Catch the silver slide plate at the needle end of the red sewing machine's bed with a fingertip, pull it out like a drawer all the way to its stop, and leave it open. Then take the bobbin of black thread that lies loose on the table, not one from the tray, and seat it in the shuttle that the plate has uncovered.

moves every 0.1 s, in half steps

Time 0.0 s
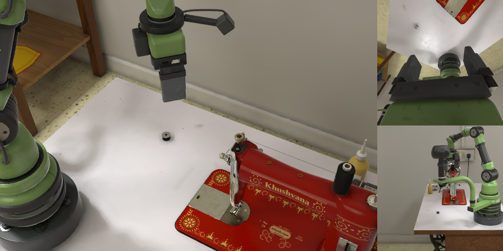C545 R483635418500600500524500403094

R500500500500500500460
R500506500504502500460
R502516499512504501460
R505530497522508502460
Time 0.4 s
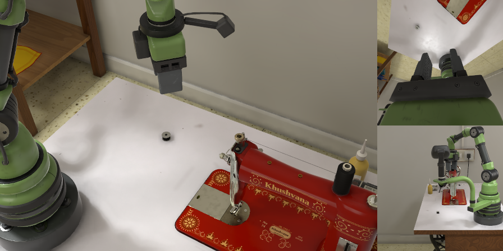C545 R483636418499600504522504403031

R507544496530514502460
R511554494535520502500
R512560494538526498500
R514564493537530497500
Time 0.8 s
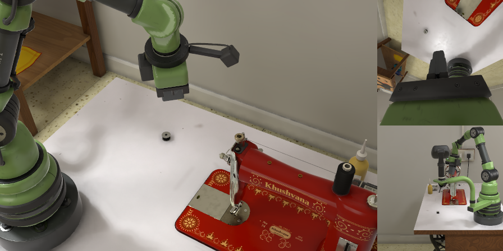C545 R485645417500597523512523403000

R516566492533536494500
R517570489526540493500
R518574486520544492500
R519578484511546492500
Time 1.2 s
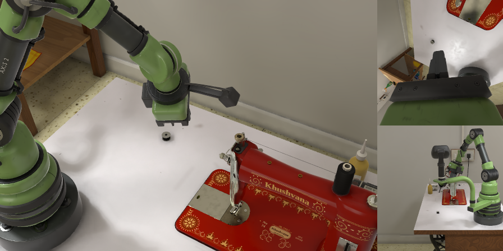C545 R488657416511592536492537408000

R521584480502546490500
R521588475489544492500
R520590474478542493500
R517590473469536496500
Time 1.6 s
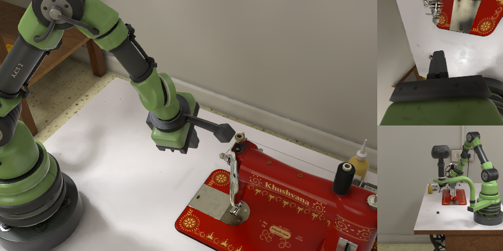C545 R491671412523594527471533410000

R515586472462532497500
R517582471460528496500
R518578475462526493500
R521576475463522490500
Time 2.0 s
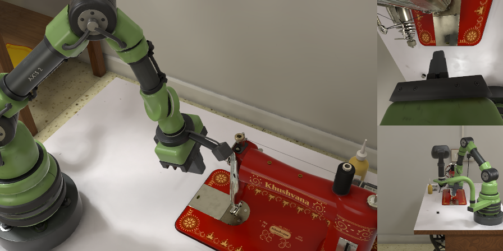C545 R494685407527596502457514411000

R522574477465520484500
R523566479467518484500
R519552485474514484500
R513534491481508490500
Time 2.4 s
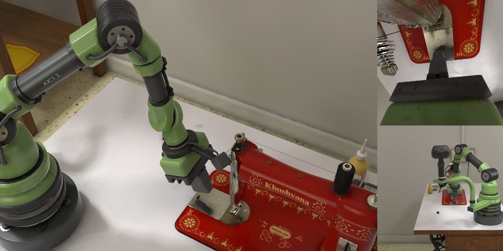C545 R497695404534592482449502414000

R506518495
hold
hold
hold
R505510497
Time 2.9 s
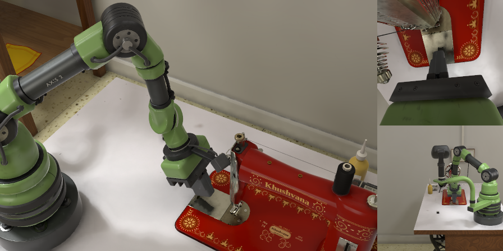C545 R498697404535591479448500414000

R506518495500502500500
R506522495
R500520500
R487512509
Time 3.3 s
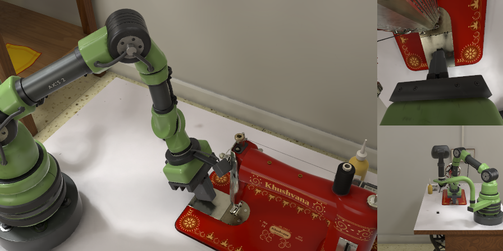C545 R498700403535591479447500415000

R473508517
R461506525
R456506528
R454506529
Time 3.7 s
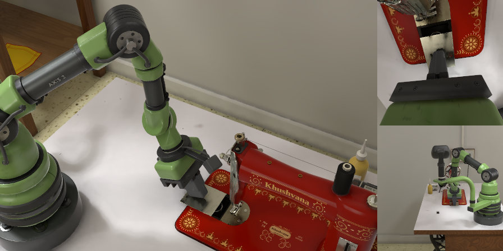C545 R493700406535591479447500415000

R456506528
R463506524
R470506520
R474506516
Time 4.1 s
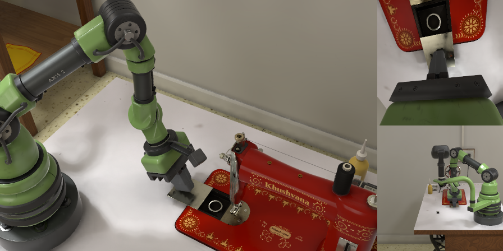C545 R487700410535591478447500415000

R478506514
hold
R492506506
hold
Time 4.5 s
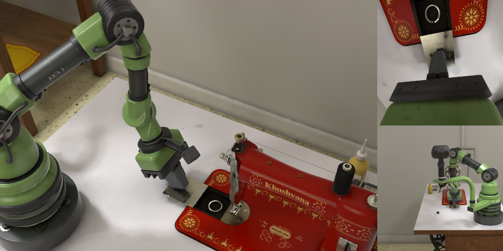C545 R485700412535591478448500415000

hold
hold
R497490506
R496474518500498500540
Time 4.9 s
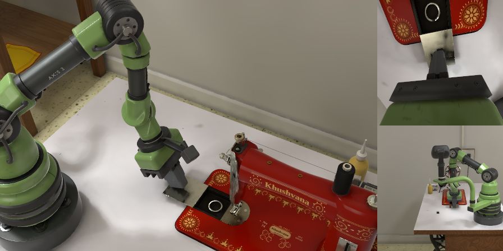C545 R484699412535591478447500415000

R492466549498498496500
R487470583496496493500
R482478613494496489500
R481482627494494488500
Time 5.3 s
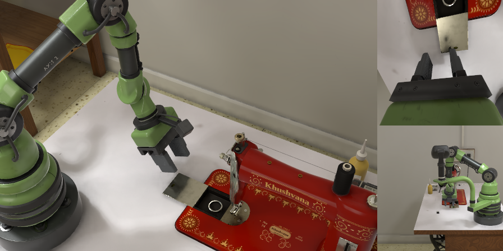C545 R483695425539589477449500414040

R479484628494494488500
R480484621494494489500
R484488599495496491500
R488490572
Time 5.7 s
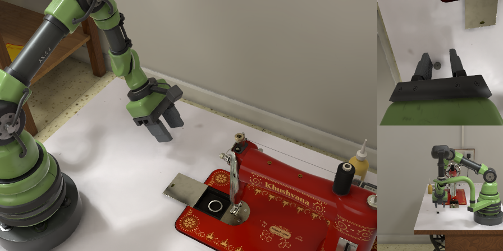C545 R480692444545585475452500412040

R493496542498498496500
hold
hold
hold
hold
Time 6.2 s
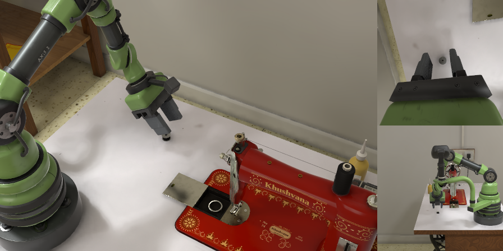C545 R479692448546585475452500412040

R500516500
R497532499
R497540499
R497536499
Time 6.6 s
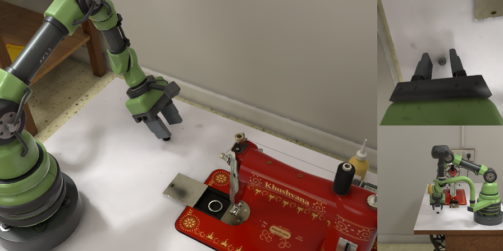C545 R479696447547585475452500412040

R500524500
hold
hold
hold
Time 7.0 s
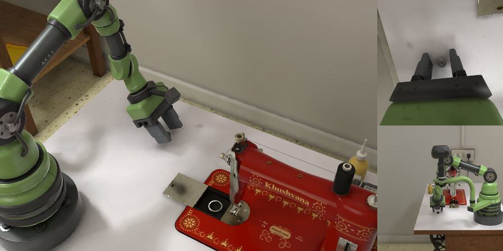C545 R479699447547585475452500412040

R500500500500500500476
hold
hold
hold
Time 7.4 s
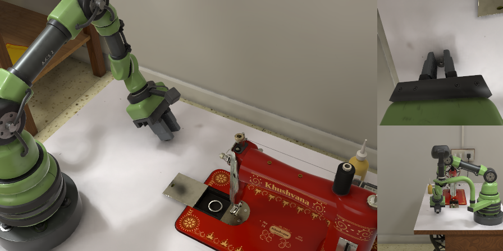C545 R479699447547585475452500412018

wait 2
R501482493
R501466479500498500500
R504468444500496500500
R507482409500492500500
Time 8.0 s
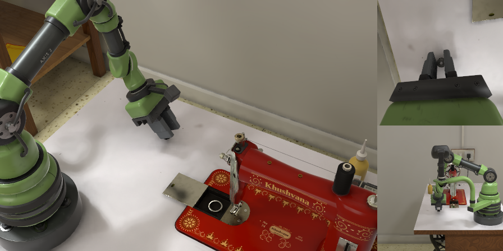C545 R479695445547585475453500412018

R520496388500492500500
R534502388500492500500
R553504394
R564504399500496500500
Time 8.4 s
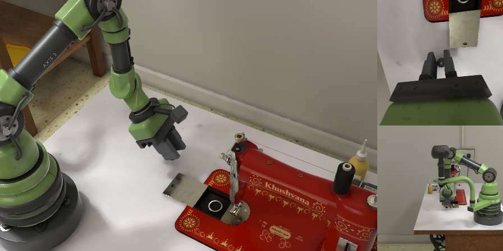C545 R484694427548585478457500410018

R573504401500496500500
R574502405
R574502408499496498500
R570502414
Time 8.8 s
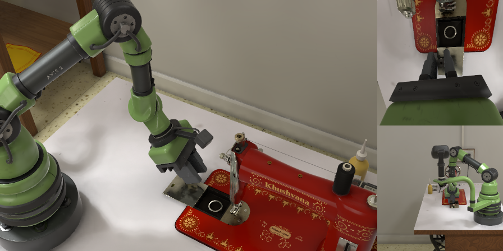C545 R495695411548585479459501409018

R559508431
R548514450497498499500
R535520468
R527522479
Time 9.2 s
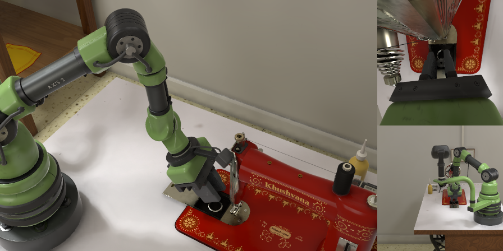C545 R503697402548585479460500408018

R516516487
hold
R504502498
hold
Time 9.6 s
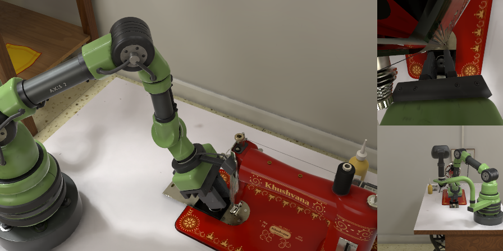C545 R505699400549585479460500408018

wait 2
R500502500
hold
R500506500
R500508500
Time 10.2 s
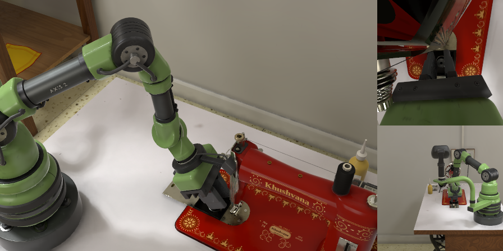C545 R506699400549585479460500408018

R500512500
R500512500
R500510500
hold
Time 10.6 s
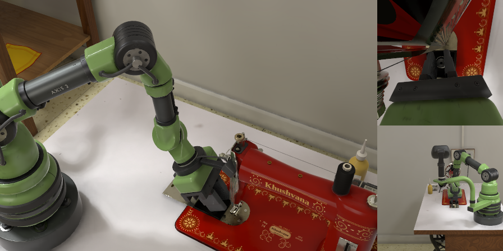C545 R506701400549585479460500408018

hold
hold
R500500500500500500508
hold
